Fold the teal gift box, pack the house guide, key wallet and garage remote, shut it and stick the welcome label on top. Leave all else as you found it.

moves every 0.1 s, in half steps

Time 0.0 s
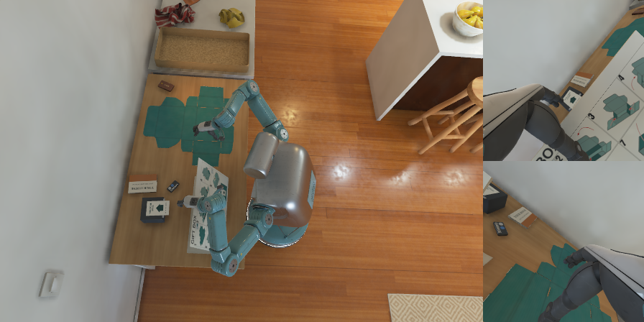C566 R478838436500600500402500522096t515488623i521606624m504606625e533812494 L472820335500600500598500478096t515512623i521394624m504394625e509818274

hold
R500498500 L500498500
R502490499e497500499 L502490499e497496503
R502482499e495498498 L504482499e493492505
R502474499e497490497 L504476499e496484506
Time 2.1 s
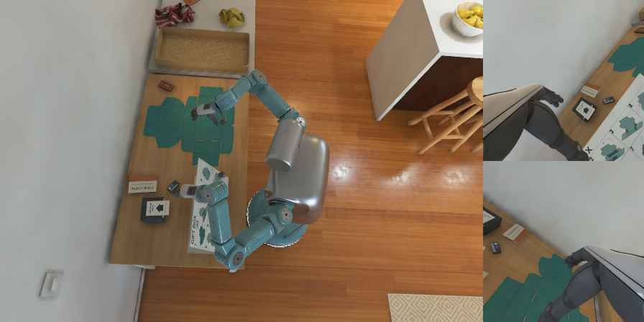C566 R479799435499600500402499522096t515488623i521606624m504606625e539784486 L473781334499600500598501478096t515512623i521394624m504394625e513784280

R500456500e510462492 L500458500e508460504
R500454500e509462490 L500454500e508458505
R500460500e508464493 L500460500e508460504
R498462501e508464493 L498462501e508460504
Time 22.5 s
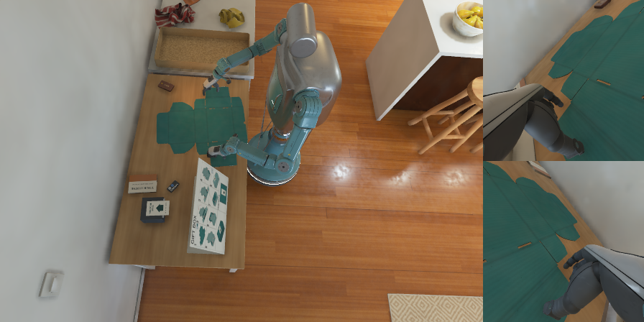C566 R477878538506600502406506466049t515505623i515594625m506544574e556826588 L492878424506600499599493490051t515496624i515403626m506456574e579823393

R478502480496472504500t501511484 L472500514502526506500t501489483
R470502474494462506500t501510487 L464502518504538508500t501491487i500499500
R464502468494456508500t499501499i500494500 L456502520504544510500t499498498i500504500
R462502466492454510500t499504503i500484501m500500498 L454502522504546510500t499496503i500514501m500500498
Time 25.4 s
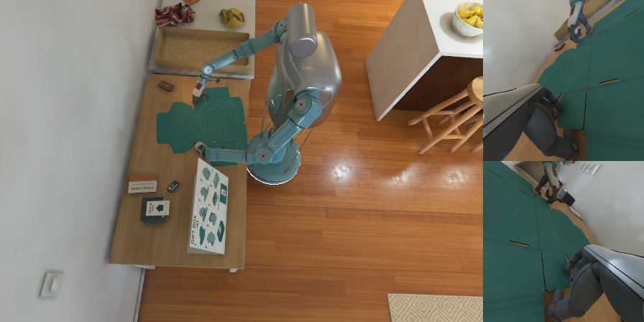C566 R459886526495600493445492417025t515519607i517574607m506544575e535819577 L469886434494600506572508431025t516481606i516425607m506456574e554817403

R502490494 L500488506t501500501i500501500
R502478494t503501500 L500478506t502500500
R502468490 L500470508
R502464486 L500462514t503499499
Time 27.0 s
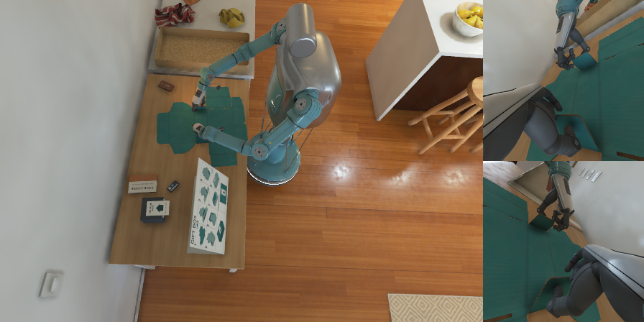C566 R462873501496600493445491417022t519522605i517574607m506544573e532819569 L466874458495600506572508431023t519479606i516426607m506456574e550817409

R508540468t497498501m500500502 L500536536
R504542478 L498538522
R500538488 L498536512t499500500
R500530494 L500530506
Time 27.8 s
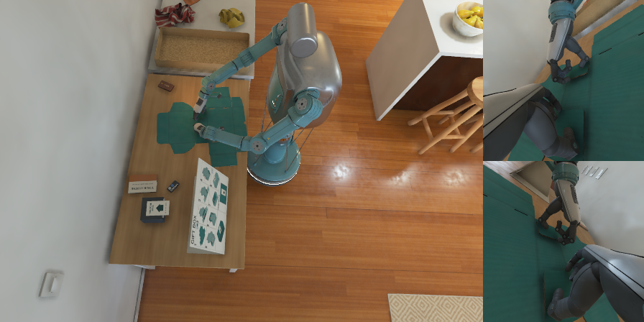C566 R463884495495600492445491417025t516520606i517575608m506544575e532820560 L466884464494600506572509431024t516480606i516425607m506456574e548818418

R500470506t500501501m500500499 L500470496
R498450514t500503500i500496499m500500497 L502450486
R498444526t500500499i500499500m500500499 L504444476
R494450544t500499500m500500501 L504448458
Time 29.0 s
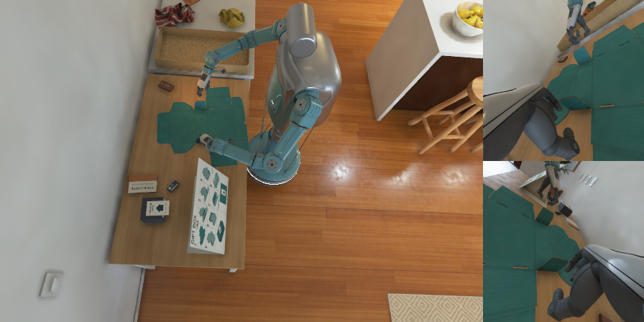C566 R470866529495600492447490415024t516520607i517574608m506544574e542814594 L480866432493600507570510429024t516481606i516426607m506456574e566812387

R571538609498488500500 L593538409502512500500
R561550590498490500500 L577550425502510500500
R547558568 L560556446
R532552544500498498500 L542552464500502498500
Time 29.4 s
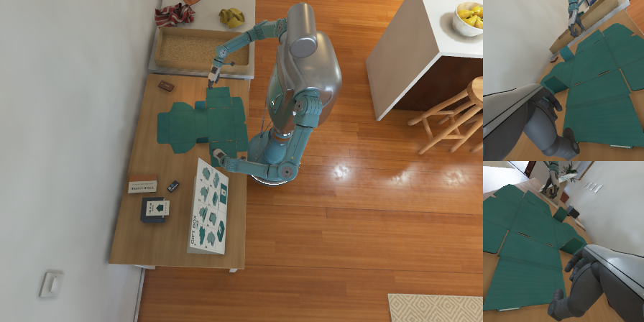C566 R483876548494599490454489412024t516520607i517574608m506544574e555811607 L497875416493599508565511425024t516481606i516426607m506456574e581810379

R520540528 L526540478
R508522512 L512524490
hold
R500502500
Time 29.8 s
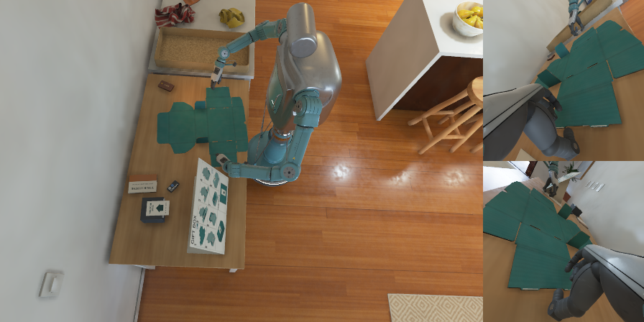C566 R486881552495599490454489412024t516520607i517574608m506544574e557812607 L501881413493599508565511424024t516481606i516426607m506456574e583811379

hold
R500502500 L500502502
R504516500 L504516504
R506528498 L506528506
R504528496 L506528506
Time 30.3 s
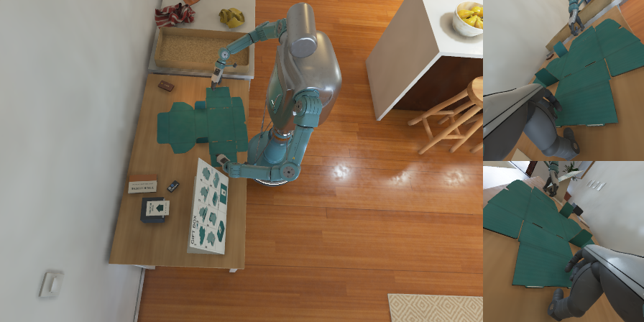C566 R486884552496599490454489412024t516520607i517574608m506544574e558813606 L502884414493599508565511424024t516481606i516426607m506456574e583813380

R502518496 L502518506
R500508494 L500508508
R502504490 L498502510
R502504486 L498502512
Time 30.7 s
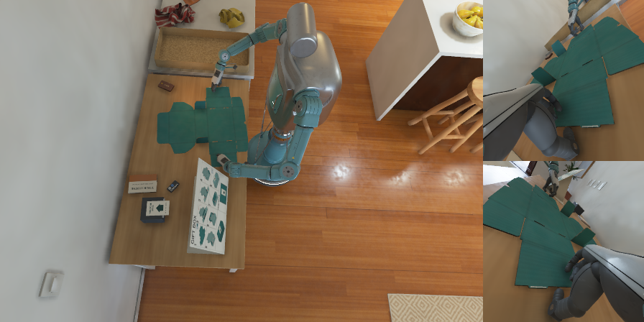C566 R486886551495599491454490412024t516520606i517574608m506544574e558814604 L502886416493599508565510424024t516481606i516426607m506456574e583814381

R502502488t501500500 L498500510
R502496492 L500494508
R502488494 L500486506
R502478492t502500500 L500478506t501499500
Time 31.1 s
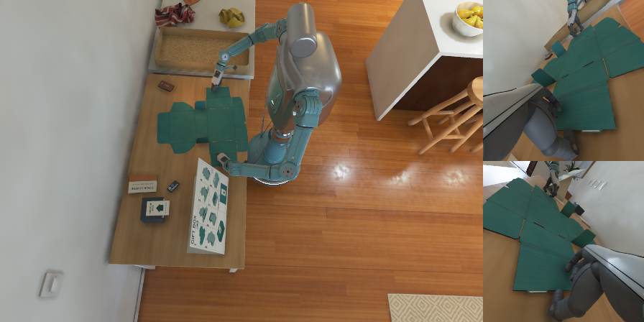C566 R486885550495599491454490412025t515519607i517574608m506544574e558814605 L502885417494599508565510424025t515482607i516426607m506456574e583813381

R502470490 L498470508
R502462484 L498464514t502498500
R504458478 L498460520t503498499
R504460470t503502499 L498460528
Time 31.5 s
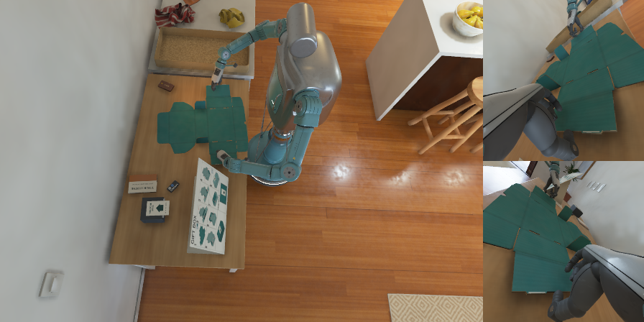C566 R487878548495599491454490412026t515518607i517574608m506544574e557812607 L501878418493599508564510424026t515482607i516426607m506456574e584811378

R506464466t503503499 L496462536t504497498
R506470462t503503498 L496470540
R506478458 L496476542t504497499
R506484458t504503499 L496484542t504497499
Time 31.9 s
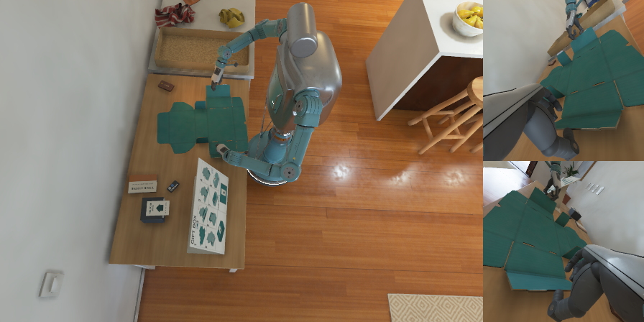C566 R487870542495599491454490412025t516519606i517574608m506544574e556811607 L501870425493599508564510424024t516480606i516426607m506456574e583809378

R506490456 L494492542t504498500
R508498454 L494498544
R506504462 L496502538t502500501
R502510502 L502508498
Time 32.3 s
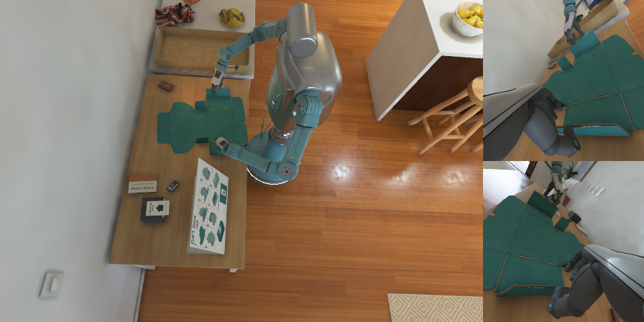C566 R488868533495599491454490412022t519521605i517574608m506544574e554813605 L500868433493599508564510424022t519478605i516426607m506456574e580811380

R496514546500500500500t501499501 L508514454
R495514572 L509514426t500502502
R497508574t500499502 L513508426t499502502
R514492556t498499501 L526492448t498502501
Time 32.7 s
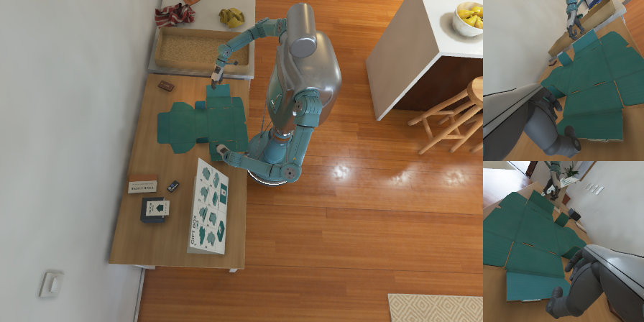C566 R487870546495599491454490412023t519521606i517574608m506544574e557808610 L501869421494599508565510424023t519479606i516426607m506456574e584808376

R540480530500502500500t497499500 L546480480500498500500t498501500
R574478501502506500500t498499500 L572478513498492500500
R600484477502512498500 L592484543498488498500
R604500457502512498500 L591500565498488498500t499500500
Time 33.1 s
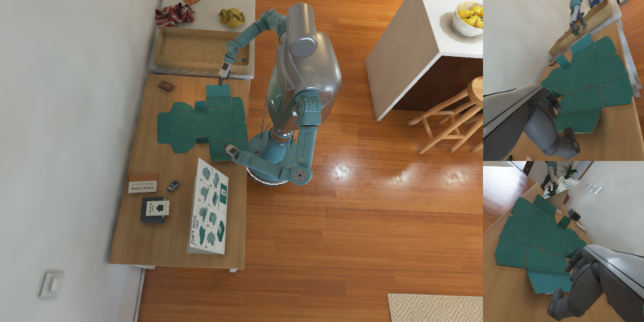C566 R502866547495600492450491414024t517520606i517574608m506544574e566801618 L516866422494600507568509428024t517480607i516426607m506456574e595800369

R588522445500510498500 L573522573500490498500
R554550444500508500500 L541550568500492500500
R524570452500504500500 L512570552500496500500
R508564470 L500564532
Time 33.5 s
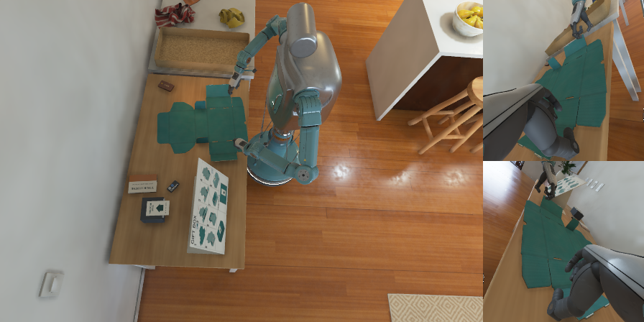C566 R515875536495600493445491417024t517520606i517574608m506544574e574810613 L526875436493600506573509432024t516480607i516426607m506456574e601808375

R502546486 L498546514
R500524494 L500524504
hold
R500500500
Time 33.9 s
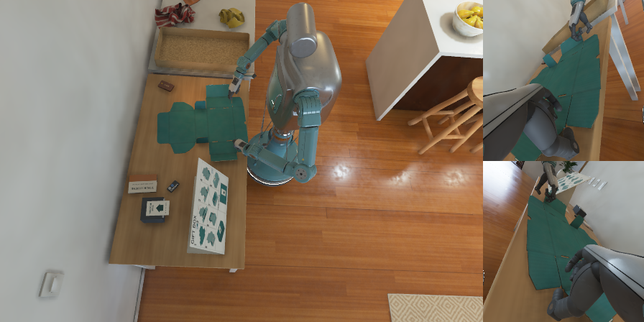C566 R515881534495600493445491417024t517520606i517574608m506544574e574814610 L526881438494600506572509432024t516480607i516426607m506456574e601812378

hold
R502502500 L500502500
R502516498 L500514502
R502528496 L500528504
R500526496 L498528504
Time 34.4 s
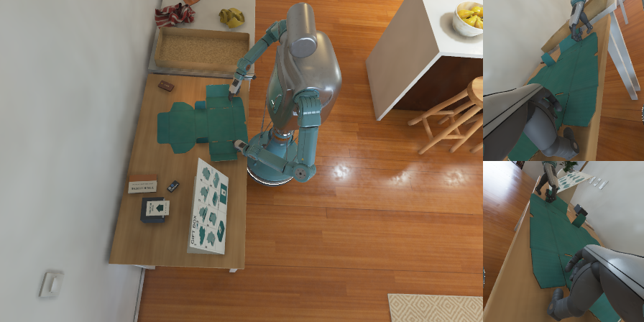C566 R515885534495600492445491417024t517520606i517574608m506544574e575815609 L526885438494600506572509432024t516480607i516426607m506456574e601813380

R500518496 L500518504
R502508494 L500508506
R502504492 L500502508
R502502488 L498502510
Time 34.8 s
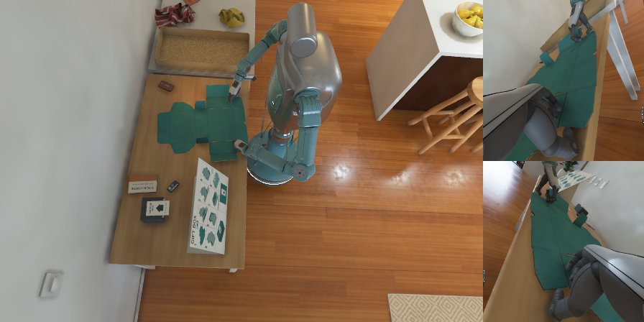C566 R515886533495600493445491417024t516520606i517574608m506544574e575817607 L525886440494600506572509432024t516480606i516426607m506456574e600815381

R502502488 L498500510t501501500
R502496492 L500494506
R500488494 L500488506t502500500
R500478494t502501500 L500478506
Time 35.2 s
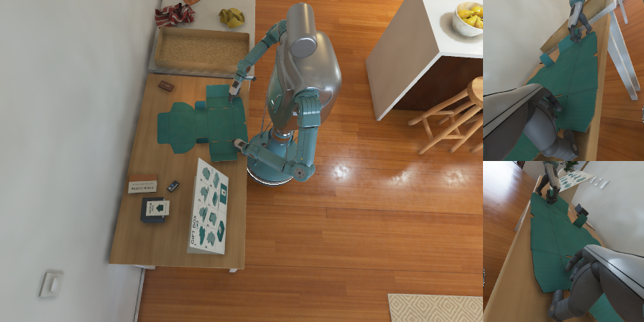C566 R515885532495600493445492417025t515518607i517574608m506544574e575817607 L525885440494600506572509431026t515482607i516426607m506456574e600815381

R502470490 L500470510
R502462486 L500462514t503498499
R502458480t503502499 L498458520
R504456472t504503498 L498458528
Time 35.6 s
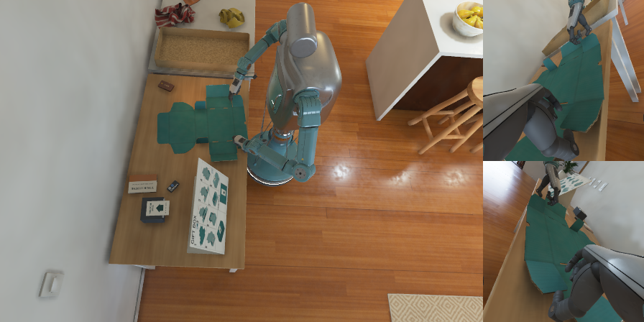C566 R515877529495600493445492417026t515518607i517574608m506544574e575816608 L525876443494600506572508431025t515482607i516426607m506456574e600814380

R504460466 L496462534t504498499
R506476460 L496478540t504497499
R506494456t504502499 L496494542
R506506452t505502500 L496504550t504497499
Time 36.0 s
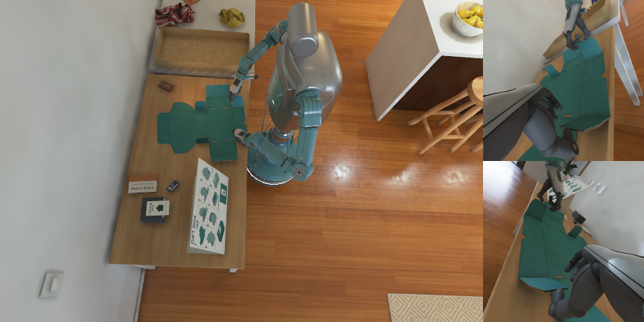C566 R516870523495600493445491417024t515520605i517574608m506544574e574819604 L524870449493600505572509431024t515480605i516426607m506456574e599817383

R506516448 L494514554t505498500
R504526448 L492524552t505500500
R504534452 L494532544t503502502
R504542454t499495503 L494540546t500505504
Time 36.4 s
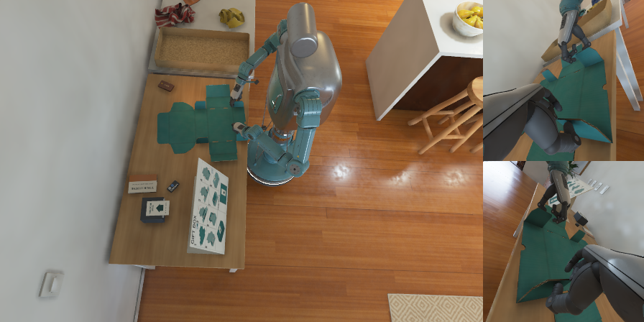C566 R517872512496600493445492417021t521523605i517574608m506544574e573825596 L523872460495600506572508431020t521477605i516426607m506457574e596823390

R504532446t498494503 L492536552t498507503
R508526454t497497501 L496528546t497503501
R506532466t497499500 L498532534t497501500
R504538478t497500500 L498536522t497500500
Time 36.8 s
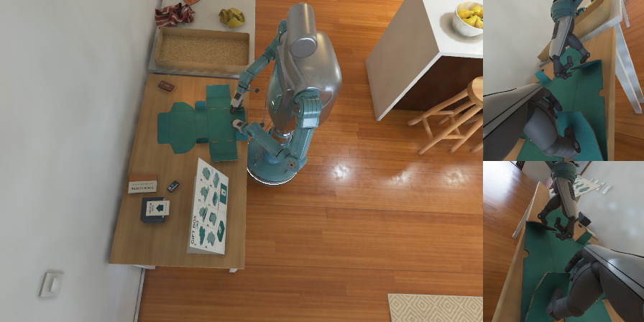C566 R518879503495600493445491417024t517519606i517574608m506544574e574831587 L522878469494600506572509431024t517481606i516426607m506456574e595829399

R502536488t498500500 L498536512
R502530494 L500532506
R500524498t499500500 L500524502
R500518498 L500516502
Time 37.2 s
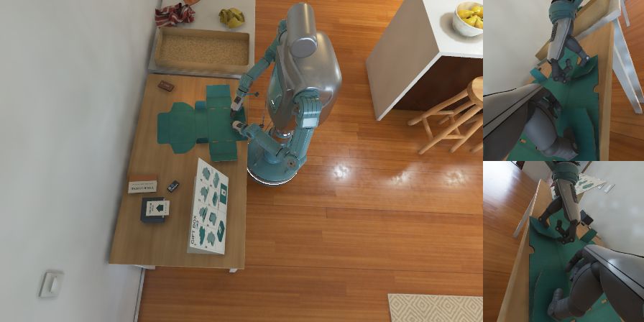C566 R519884502495600493445491417024t516520606i517574608m506544574e575832584 L522884470494600506572509432024t516480606i516426607m506456574e595831402

hold
R498490500 L500490500
R498470504 L500468496t500500501
R496450512t501499501 L500450486
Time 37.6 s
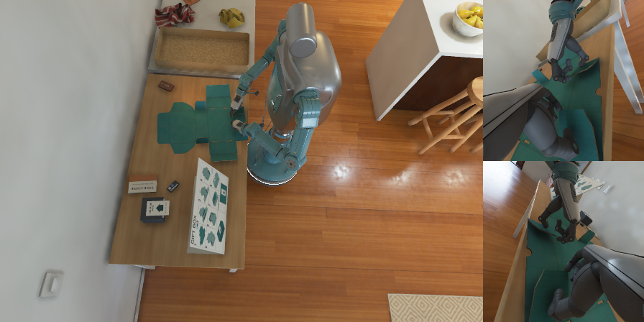C566 R518880503495600493445491417024t515520606i517574608m506544574e575832585 L522880469494600506572509431024t516481607i516426607m506456574e595830401

R498446524 L502446476
R494448542e498480540 L504448458t501500500
R494452558t501500500 L506452442
R494454560 L508454440
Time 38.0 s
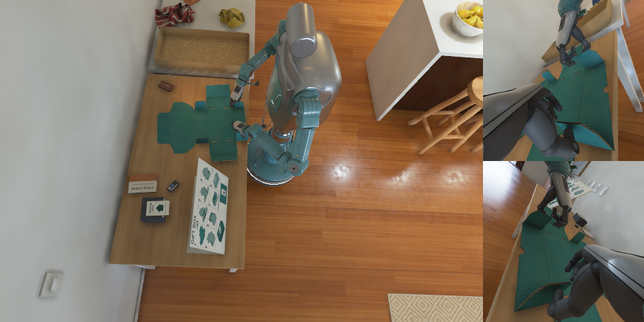C566 R517869512495600493445491417025t516519607i517574608m506544574e574827594 L523869459493600506572509432024t516481607i516426607m506456574e596825392

R490452554 L504452446
R474440548 L486440450
R460432540 L470434452
R470454522 L476456470
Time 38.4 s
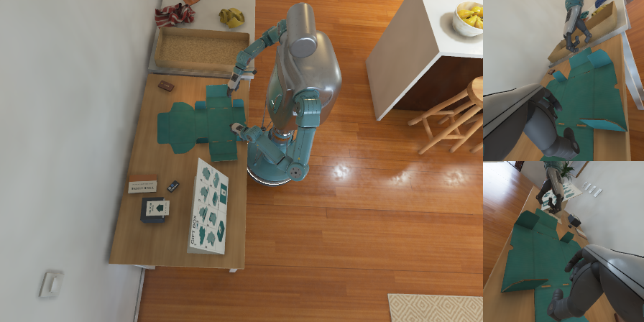C566 R512856522495600492445491417025t517519607i517574608m506544574e569819604 L520856449493600506572509432024t516481607i516426607m506456574e594816382

R488484508 L492484490
hold
hold
hold
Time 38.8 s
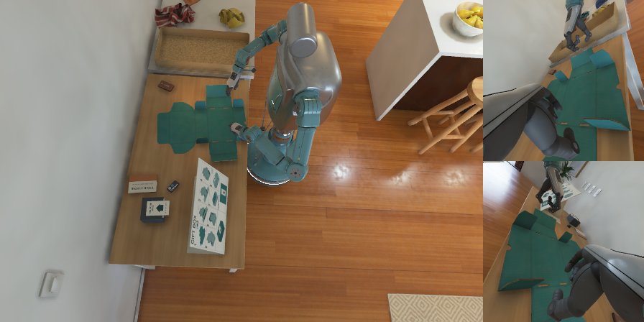C566 R511855522495600493445491417025t517519607i517574608m506544574e568818604 L519855449494600506572509432024t516481607i516426607m506456574e593815381

hold
R500502498 L500500500
hold
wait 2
Lt500501501i500497502m500500501
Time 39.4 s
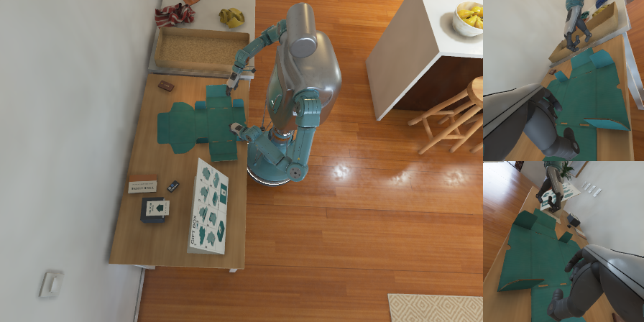C566 R511856522495600493445491417025t517519607i517574608m506544574e568818604 L519855449494600506572509432024t516481607i516426608m506456574e593815381

Lt500510509i500487504m499496512
Lt501526514i501465506m498473535
Lt500541506i503455500m498436537
Lt498542492i505461494m499423518
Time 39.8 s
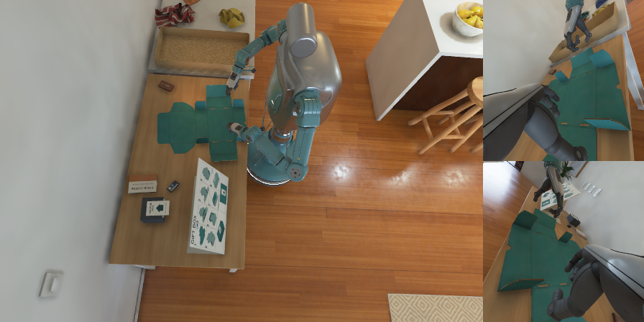C566 R511856522495600493445491417025t517519607i517574608m506544574e568818604 L519855449494600506572509432096t517514619i518384613m504413616e593815381

Lt497530487m500445500
Lt499514490i502492496
Lm500490495
Lt500501497
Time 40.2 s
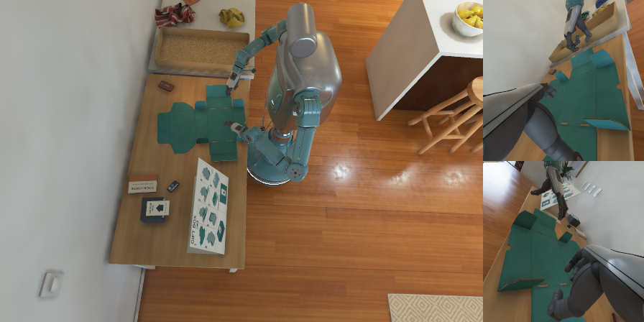C566 R511856522495600493445491417025t517519607i517574608m506544574e568818604 L519855449494600506572509432096t515536607i521371607m504372609e593815381

Rt500500501i500503501 Lm500496498
Rt500491509i500513504m499504512
Rt500474514i501535506m498524533
Rt500459507i503544501m498564538
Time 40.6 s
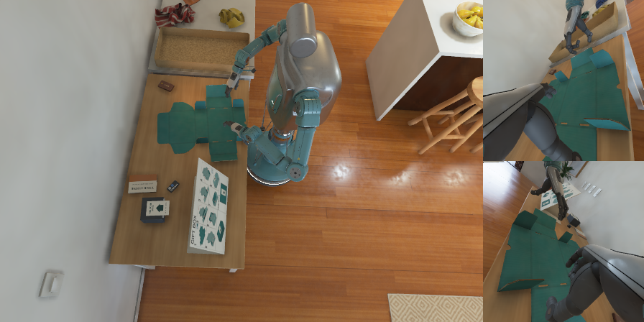C566 R511856522495600493445491417062t517502619i517600615m505557600e568818604 L519855449494600506572509432096t515536606i521370607m504369608e593815381

Rt498457492i505538494m499578519
Rt497471487m500556500
Ri502509496m500525493
Rt500495495m500510495
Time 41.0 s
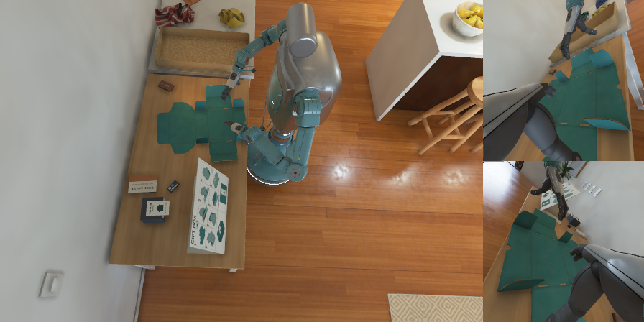C566 R511856522495600493445491417096t514465608i521629607m504626610e568818604 L519855449494600506572509432096t515536606i521370607m504369608e593815381

Rt501498497
R498500496500502500500t501507506i500494505m500496505 L498500496t500495506i500506505m500506505
R496500490500504500500t500512510i500488509m500489509 L496502490502496500500t500489510i500511509m500512509
R494502482502508498500i500486510m500488509 L490502478506492502500t500489509i500512510m500512510
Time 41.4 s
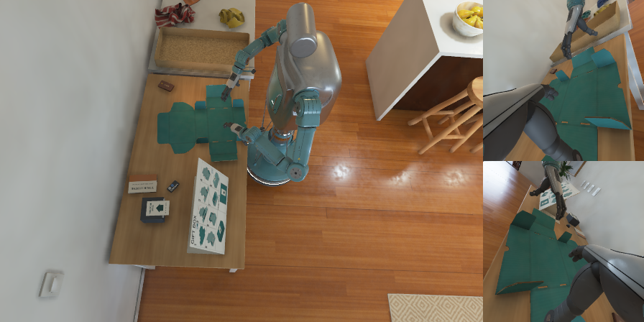C566 R511856521495600493443491418096t515473614i521622614m504621616e567819603 L519856447493600507574510433096t515529613i521378614m504378615e593815380

R490502474502512498500t500509505i500487509m500488508 L486502468510488504500t500491506i500512509m500512509
R486502464502518498500t500505503i500489508m500489508 L480504458512482504500t501494504i500513508m500512508
R482502456504522498500t500504502i500489506m500489506 L476506450514478504500t500496502i500514507m500513506
R480500448504524498500t500503502i500487505m500488504 L474506444516476506500t500496502i500514505m500513503
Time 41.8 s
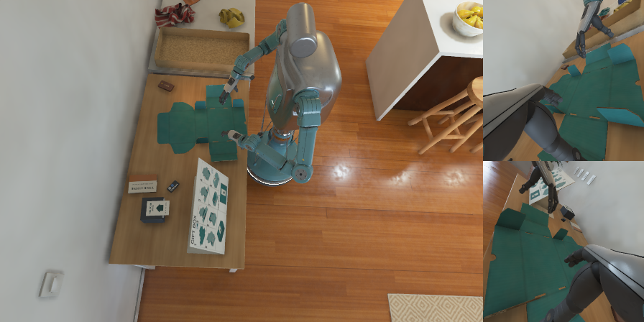C566 R507856513496600495432494427096t515480619i521607624m504607625e565826592 L514856438489598515582518445096t515521618i521394624m504393625e598811377

R480500444504526496500t500505502i500489502m500489501 L472506440518476506500t500495502i500511502m500512501
R480502444502526496500t500508504i500493501m500496500 L474506440518474506500t500492504i500509500m500511500
R478502444502526498500t500509504m500496500 L474506442516474504500t500493504i500510500m500513500
R478504446504524498500t500511503m500498500 L478508446516476500500t500491503i500513500m500513500
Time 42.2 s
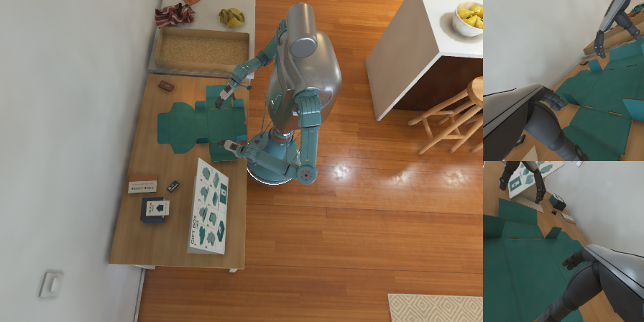C566 R503857501499600498419498441094t515489623i521598625m504599625e562833575 L508858426482595525590526464089t515513623i521409625m504409625e602808375

R480508448504522498500t500502500i500498500 L482510450516476496500t500490502i500512500m500512500
R482514450502518498500t500512503i500491501m500495500 L488510456514476492500t500491501i500505500m500505500
R486520450502512500500t500505501i500499500m500499500e478498458 L494512462514476486500t500489500i500503500m500503500
R486526454502508500500t500503500i500503500m500501500e468492474 L498512464514478482500t500487500
